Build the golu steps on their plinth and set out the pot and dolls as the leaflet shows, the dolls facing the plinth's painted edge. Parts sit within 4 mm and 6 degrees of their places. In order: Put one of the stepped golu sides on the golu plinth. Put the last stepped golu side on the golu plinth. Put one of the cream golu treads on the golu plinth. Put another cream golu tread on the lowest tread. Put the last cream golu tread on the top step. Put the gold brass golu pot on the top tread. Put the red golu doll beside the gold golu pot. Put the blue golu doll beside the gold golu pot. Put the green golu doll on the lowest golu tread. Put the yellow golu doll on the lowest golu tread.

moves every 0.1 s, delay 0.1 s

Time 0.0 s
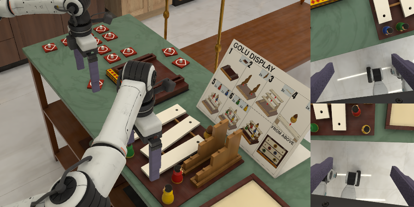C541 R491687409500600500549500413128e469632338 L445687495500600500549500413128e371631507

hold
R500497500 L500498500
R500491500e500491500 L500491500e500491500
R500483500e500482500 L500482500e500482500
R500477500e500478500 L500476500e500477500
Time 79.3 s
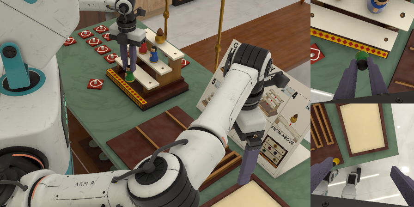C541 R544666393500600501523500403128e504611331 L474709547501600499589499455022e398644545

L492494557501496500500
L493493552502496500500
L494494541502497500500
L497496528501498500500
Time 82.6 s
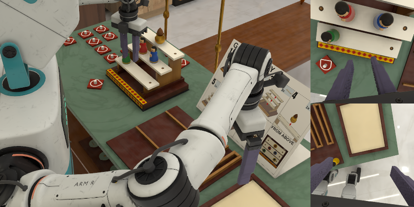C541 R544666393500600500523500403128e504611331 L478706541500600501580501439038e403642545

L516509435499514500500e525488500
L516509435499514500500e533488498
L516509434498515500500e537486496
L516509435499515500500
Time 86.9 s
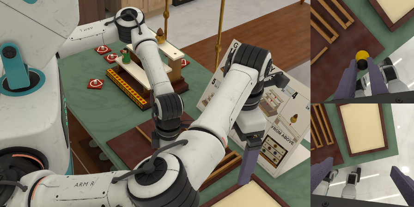C541 R544666393500600501523501403128e504611331 L508720431501600500512500401022e479634498

L491489563500481501500
L491492563500481501500
L491492563501481501500
L491493563501481501500
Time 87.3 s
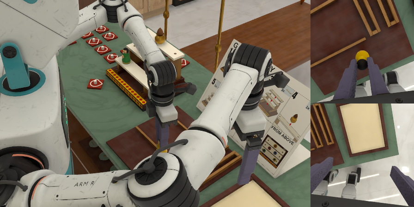C541 R544666393500600501523501403128e504612331 L504716458501600499539499408022e464631520

L491493563501481500500e458497537
L491493563501481500500e457498532
L491493562501481501500e457501528
L492493562500481501500e457504524
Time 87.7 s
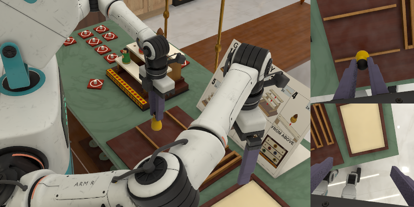C541 R544667393500600501523501403128e504612331 L500712489500600499567499426022e445631535

L492492563501481500500e458505520
L491492563501481500500e460505516
L492493562501481500500
L492493562501481500500
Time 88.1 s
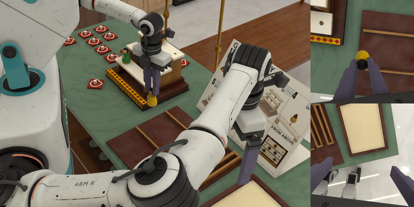C541 R544666393500600501523501403128e504611331 L496710513501600499583499445022e427634542

L492493562501481501500
L492493558501482501500
L493494552501484500500
L495495540501488500500
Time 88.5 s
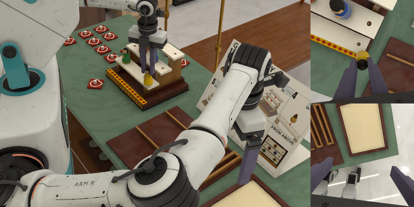C541 R544666393500600501523500403128e504611331 L492706540500600499596500471022e417637544

L496496528501492500500
L498498514501496500500
hold
L501500500
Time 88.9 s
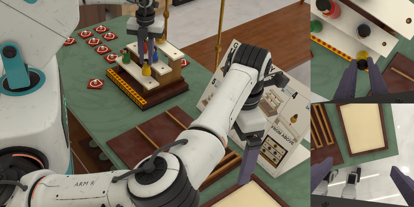C541 R544666393500600500523500403128e504611331 L491706545500600500597500476022e416638545

hold
L500502500
L500510500
L500518500500499500500
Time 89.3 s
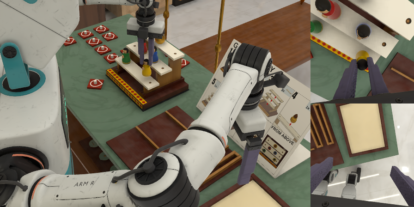C541 R544666393500600500523500403128e504611331 L491707545500600500597500476022e416638545

L500518500
L501512499
L500506499
Le499498500
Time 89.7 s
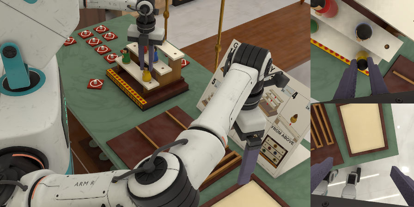C541 R544666393500600500523500403128e504611331 L491713545500600500597500477022e416639545

hold
hold
L500501500500500500516
hold
hold
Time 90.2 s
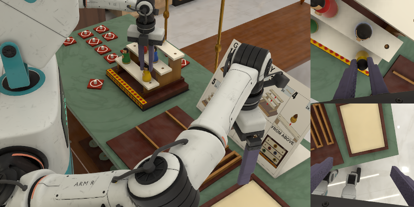C541 R544667393500600500523500403128e504611331 L491713545500600501597500477022e416639545

hold
hold
hold
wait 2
L500482501
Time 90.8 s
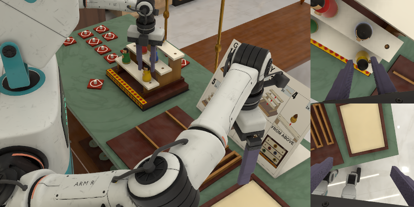C541 R544666393500600500523500403128e504611331 L491713545500600500597500477038e416639545

L500462501500499500505
L500447500500498500500
L500440499500496500528e504483497
L500437500500489501500e508480496
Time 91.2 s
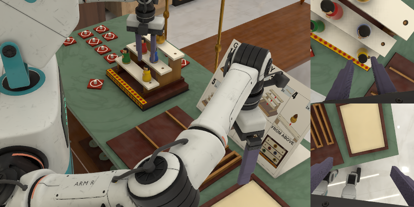C541 R544666393500600500523500403128e504611331 L491696545501600500598499479046e416634544

L499440500499481501540e509480495
L500457499499474500534
L500476500500472500500
L500490500500482501500
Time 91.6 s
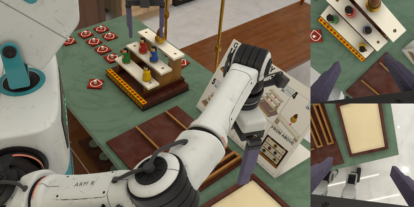C541 R544667393500600500523500403128e504612331 L491674545501600500599499510100e419628542

hold
hold
hold
hold
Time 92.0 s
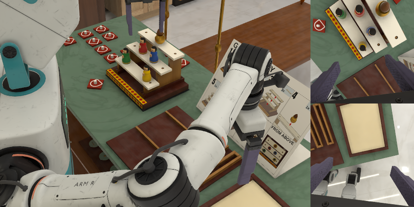C541 R544666393500600500523500403128e504611331 L491672545500600500598500520100e419627542

hold
L500501500
L499501500
hold
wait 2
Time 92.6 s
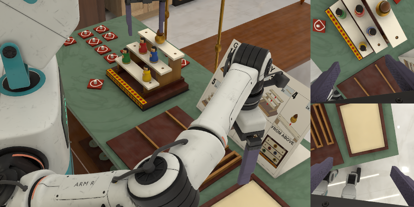C541 R544666393500600500523500403128e504611331 L491672545500600500598500520100e419628542

hold
hold
hold
hold
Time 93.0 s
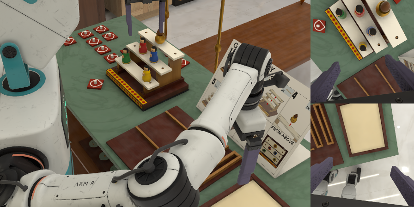C541 R544666393500600500523500403128e504611331 L491672545500600500598500520100e419628542

hold
hold
hold
hold
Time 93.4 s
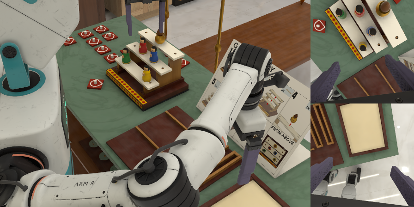C541 R544666393500600500523500403128e504611331 L491672545500600500598500520100e419628542

done
